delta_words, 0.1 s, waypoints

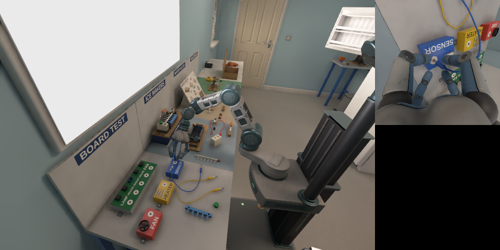R -53 741 743, -24 84 -49, -89 -39 -22, 41, tips 0 -32 157, 28 0 157, 0 28 157, -32 0 158. Base. Camera 824, 1 57 82, 100 -2 0

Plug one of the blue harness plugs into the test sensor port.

R left 5 up 7 near 11 tipaway 1 tipright 1 close 2t500502500i500500500m500500500r501500500 B501500500
